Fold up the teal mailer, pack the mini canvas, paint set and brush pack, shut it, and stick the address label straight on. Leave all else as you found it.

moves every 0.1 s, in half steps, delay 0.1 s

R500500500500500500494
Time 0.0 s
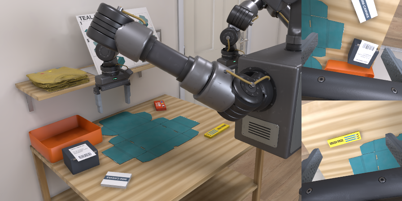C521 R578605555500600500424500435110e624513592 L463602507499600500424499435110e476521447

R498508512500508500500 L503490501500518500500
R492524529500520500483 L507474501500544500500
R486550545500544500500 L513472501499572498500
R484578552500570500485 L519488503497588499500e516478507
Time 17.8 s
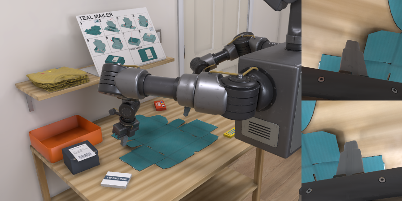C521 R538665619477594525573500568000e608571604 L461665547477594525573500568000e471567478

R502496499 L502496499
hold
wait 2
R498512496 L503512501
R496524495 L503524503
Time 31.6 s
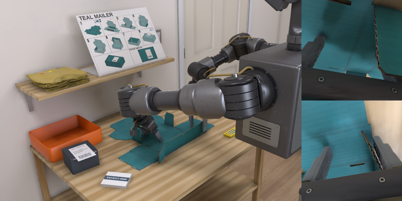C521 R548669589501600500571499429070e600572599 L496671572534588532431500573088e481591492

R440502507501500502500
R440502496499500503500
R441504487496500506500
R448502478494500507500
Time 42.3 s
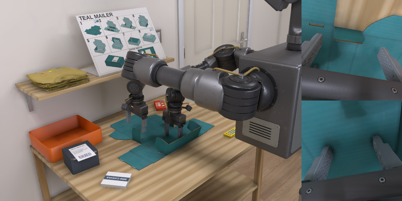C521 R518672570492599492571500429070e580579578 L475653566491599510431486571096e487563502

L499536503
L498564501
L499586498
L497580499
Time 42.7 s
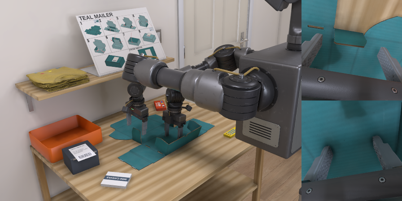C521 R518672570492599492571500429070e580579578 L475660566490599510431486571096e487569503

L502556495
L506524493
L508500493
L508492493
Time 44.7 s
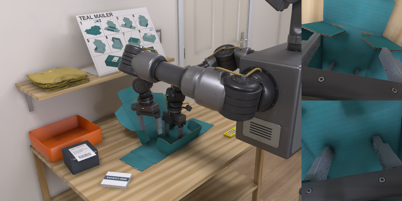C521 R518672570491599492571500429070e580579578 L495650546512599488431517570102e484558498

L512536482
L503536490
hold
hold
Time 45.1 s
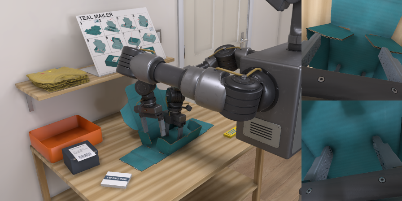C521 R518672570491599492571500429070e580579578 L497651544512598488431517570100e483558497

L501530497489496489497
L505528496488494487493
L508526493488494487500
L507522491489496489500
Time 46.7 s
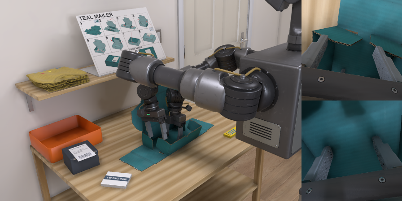C521 R518672570492599492571500429070e580579578 L501655541514598486430520568078e482562496

L492520507504500505490
L490522508503502503500
L489522509504502505492
L487522510507502508500
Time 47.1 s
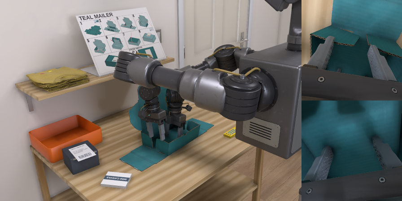C521 R518672570491599492571500429070e580579578 L500656543509599491429512569059e481561495

R499512503502496499497 L489518509508500510496
R503492501511476500500 L490518508507500506500
R508468503522452500495 L493516505503500503497
R512446504527436502500e500424506
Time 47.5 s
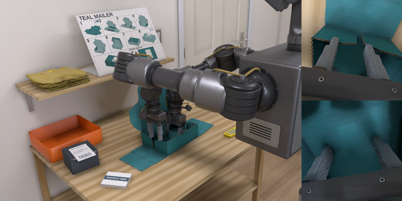C521 R518672569492599493574501432070e580579578 L498657544504600496429505570044e480562494

R516436507528432499497
R520438507530432499500
R523444510530432499497
R528446515530434501500
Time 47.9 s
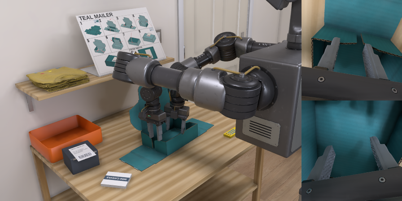C521 R522660570491599510596512476059e580561579 L498657544503600496429505570041e480561494

R534448519530434501497 L496514502500500500506
R540454523530434499500
R543464526528432499497e533438517
R546478533530432499500
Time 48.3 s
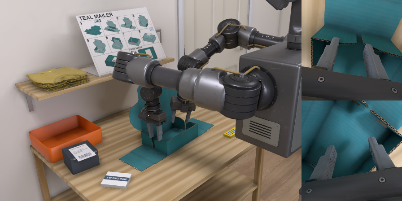C521 R528651573484596523598513516056e584551582 L498657544503600496429505570045e480561494

R546492538528432499500
R541512542528434499500e542498544
R533532543528438499500e541532552
R512550536519458499500e526556543
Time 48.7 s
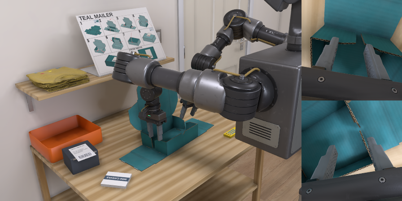C521 R536648579472591531581506558053e591544587 L498657544503600497429505570045e480561493

R492558527509480501497e516574534
R479562522e504574520
R476562521500500500500
R477562522
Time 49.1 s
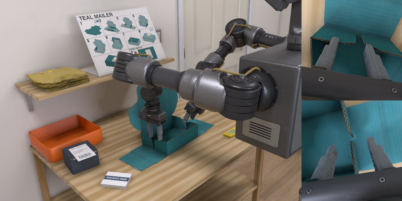C521 R537659585465588533568500573050e595559594 L498657544503600497429505570045e480561493

R478558520500500500460e494556502
R484540513500500500460e499542503
R489520505500500500464
hold
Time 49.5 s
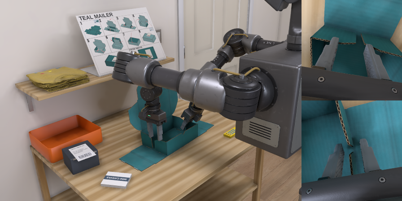C521 R534668588466588533569500573022e594566594 L498657544503600497429505570045e480561493

hold
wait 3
R499502503500500500510
hold
hold
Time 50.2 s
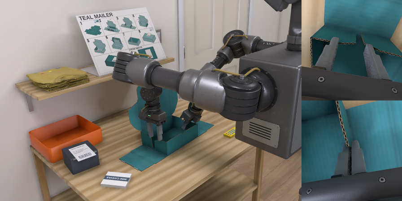C521 R533668588466588533569500573003e594567594 L498657544503600497429504570045e480561493

hold
L498518501497500497500
L499518498492500490500
L499518498489500489500
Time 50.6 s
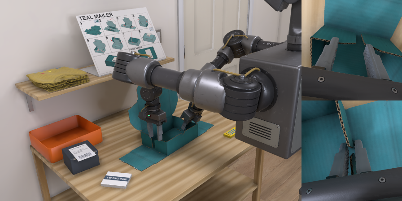C521 R533668588466588533569500573013e594567594 L498657544504600496429506570045e480562494

L499518498
R496502502500500500488
L498518501499500498500
hold
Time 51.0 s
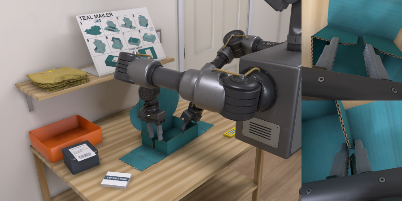C521 R533668588466588533569500573013e594567594 L499657544508599492429511569045e481562495

hold
hold
hold
hold
L496518500
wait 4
R499506503 L506516510
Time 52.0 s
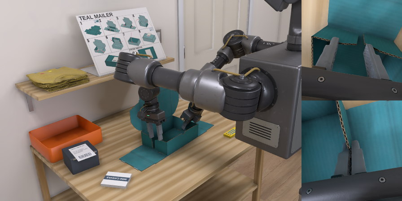C521 R533668588466588533569500573003e594567594 L499657544508599492429511569044e481562495

R499510503 L515514520
L523510530
L520504528500506500495
L500480511501526502500
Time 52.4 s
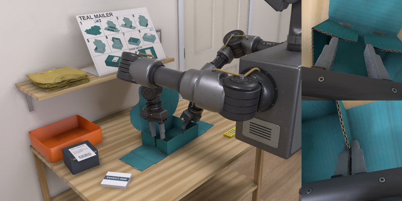C521 R533668588466588533569500573003e594567594 L502657547508599492429511570046e484563499

L478454488504548505487e497444486
R499510503500500500500 L454444462506564509500
L445454445506568510493
L439474434505568511500
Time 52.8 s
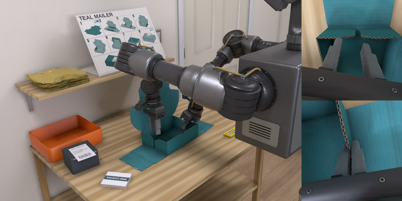C521 R533668588466588533569500573003e594567594 L497649543501600493453507588027e483555496

L438486432504568509494
L435496429504568509500
L435506431504568509493
L434516434506568510500
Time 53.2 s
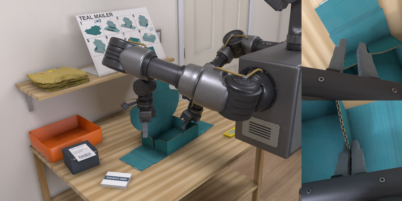C521 R533668588466588533569500573003e594567594 L486646530492600498496502600014e476548483

L437526435506568510495e459518411
L436538440506568510500e457546405
L443552445505568511493e460562408
L453568459505568511500e470560421
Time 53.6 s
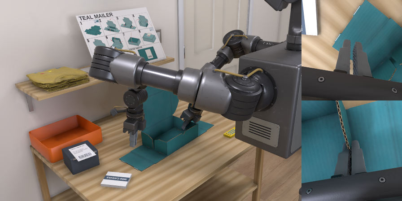C521 R533668588466588533569500573003e594567594 L474651518487599507539499592000e468551466

L466574471506564510500
L481554486503542507500
L491526495502520504500
hold
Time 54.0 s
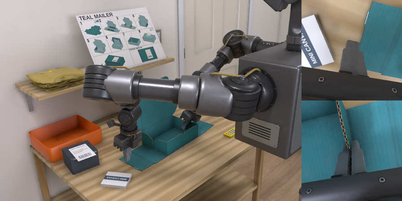C521 R533668588466588533569500573003e594567594 L468663513485598514569500573000e464561454

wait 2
L499500503
L499504503
R499508503497500503500 L500528504e497534499
R500508504494500507500 L500552504
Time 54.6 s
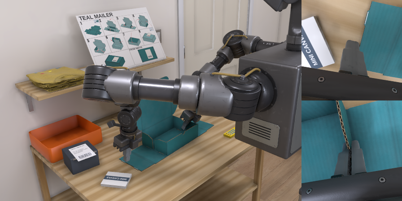C521 R533668588466588533569500573003e594567595 L468663513485598514569500572000e463563454

R500508504494500507500 L500554504
L500534506
L506514510
L511506511
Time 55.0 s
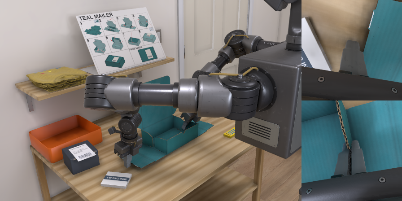C521 R533668588463588530569504572003e597567596 L468671514485598514569500572000e463569455

L512502513
L512498513501500497500
L510488513511500489500
R500508500 L510476513521500478500
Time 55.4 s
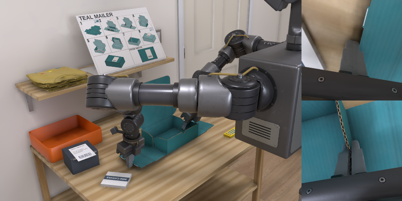C521 R533668588463588530569504572003e597567596 L470672516485598514569500572000e464569457

R498508496503500497500 L514468518530500473500
R498508496507500495500 L520466522533500469500
R498508496505500496500 L529470534533500469500
L536474540533502469500
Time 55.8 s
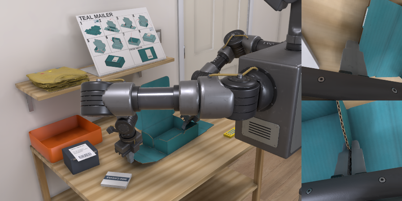C521 R533668588465588532568500573003e595567595 L472666518502595532566475570000e462571441

L542476544530502473500
L539476542527500476500
L536470540517500484500
L532462537508500493510
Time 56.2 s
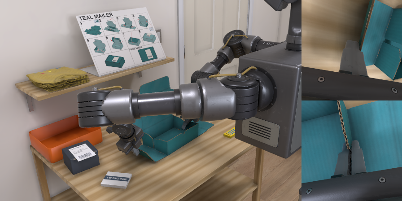C521 R533668588465588532569500573003e595567595 L479661526517586548560452564000e462574436

L535460538
L531466535500500500527e499478530
L527474530
L524480527500500500523
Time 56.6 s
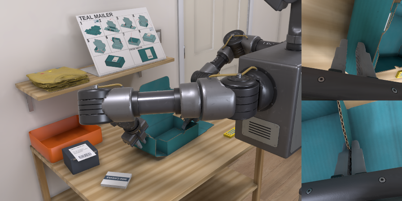C521 R533668588465588532569500573003e595567595 L484655531519585550560450563023e462571440

L521488524
L520494522500500500523
L516500519503500497500
L515504515505500496500
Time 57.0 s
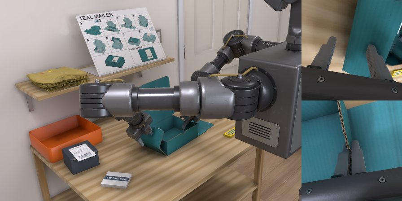C521 R533668588465588532569500573003e595567595 L489652536519585550560450563064e462570445

L508506510505500496500
hold
hold
hold
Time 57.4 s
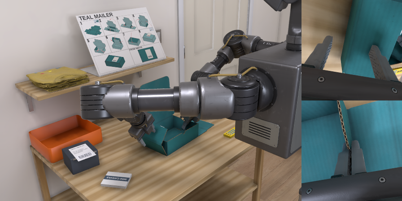C521 R533668588465588532569500573003e595567595 L491652538520583552558447561064e462571445

L508504514509496501508
L517506526516492502506
L521506535517488506500
L520504539515488509493
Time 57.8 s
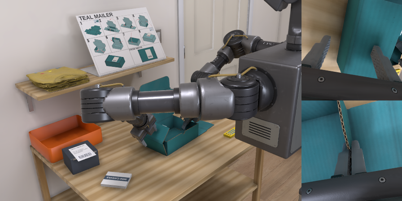C521 R533668588465588532569500573003e595567595 L493653540518579558557443560071e462573445

L520504539513488512500
L518506538512488513494
L517508536512488514500e506516536
L514512533511488515500
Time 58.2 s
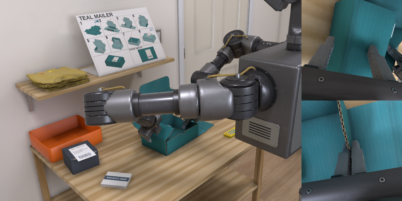C521 R533668588466588533569500573003e595567595 L496653547508575566556442559058e463577449

L509516527503490518500
L501518519493492520495
L496518512485496521500
L497522510482498520497
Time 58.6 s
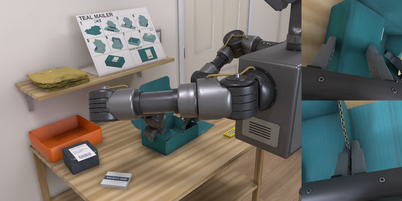C521 R533668588466588533569500572003e595567595 L498655551495575566559449562053e464579457

L495526509480500519500
L494528507480500519496
L493528505478500520500
L496528502475500523495
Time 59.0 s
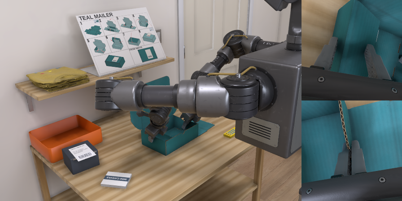C521 R533668588466588533569500572003e594567595 L497659552484581557565465568047e467576469

L495522498475500523500
L494520496475500523491
L491516493476500521500
L491512493479500517490e537484558
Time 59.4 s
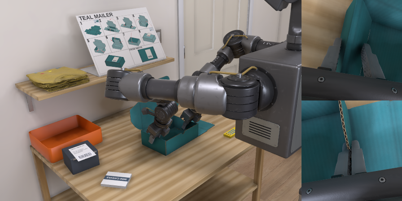C521 R533668588466588533569500572003e594567595 L496662551470586542569488572034e475572486

L487512488482500514490
L487510490489500509490
L485510491493500505490
L484512492495500504490
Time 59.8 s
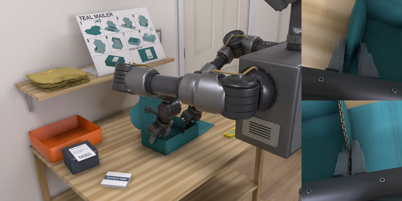C521 R533668588466588533569500572003e594567594 L495663550465586536569498572022e478570492

L484512492496498502490
L486512493494498502490
hold
L489514494
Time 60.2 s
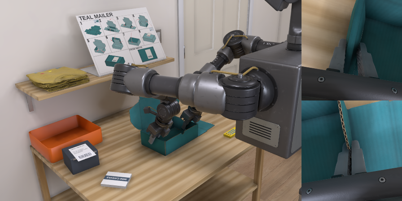C521 R533668588466588533569500572003e594567594 L494663550465586537570497572020e478571490

L489518494
L489524494
L487530495
L487536495
L487542495
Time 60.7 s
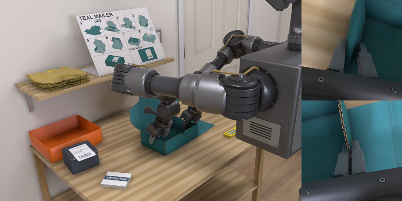C521 R533668588466588533569500572003e594567594 L494663550465586537570497572020e478571490

L486546493
L486550493
L486554493
L486556493
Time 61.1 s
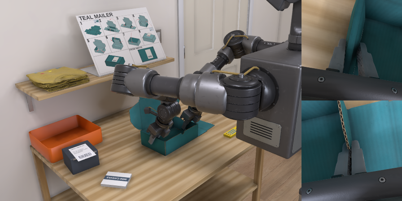C521 R533668588466588533570500572003e594567594 L494664550464585538570497572021e477572490

L488558492
L488558492
L487558490
L487560490
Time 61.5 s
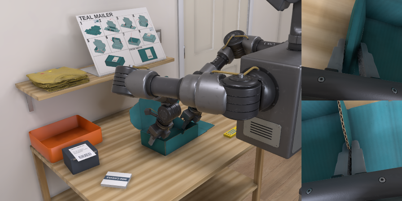C521 R533668588466588533570500572003e594567594 L495665550464585538570497572023e478573491

R497508499 L487560490
L487560490
L487554488492498501490
L488550492492498501490
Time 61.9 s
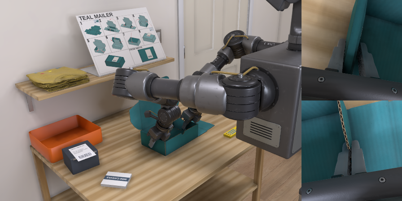C521 R533668588466588534570500572003e594567594 L494668550464585538569497572022e478575491

L487552490492498501490
L487552490492498501490
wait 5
L488538492
L488524492
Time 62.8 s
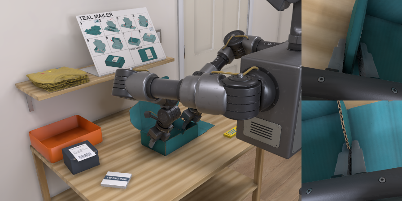C521 R533668588466588534570500572003e594568594 L494668550465586538569497572022e478575490

L489512494
L491500493
L491494493
L491490495493498503490
